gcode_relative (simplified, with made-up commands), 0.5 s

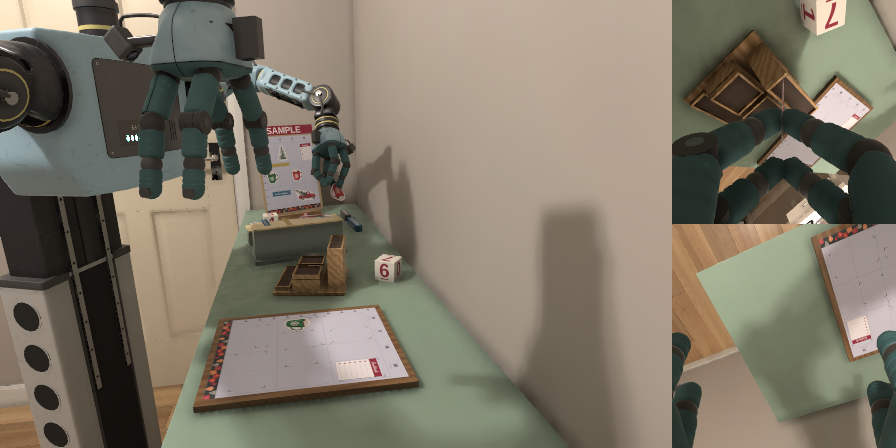R 400 -281 322, 0 0 -100, 0 100 0, 112, tips 19 -66 131, 19 66 131, -19 66 131, -19 -66 131. L 351 321 214, 19 -51 -84, 81 -40 42, 0, tips 18 4 130, 19 -7 131, -19 -6 131, -19 5 131. Base. Camera 597 -616 367, -24 94 -26, 97 24 -3

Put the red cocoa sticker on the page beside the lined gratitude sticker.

T2 G91 G1 X55.8 Y-103.6 Z-13.3 A1.5 B3.2 C13.6 S0.0
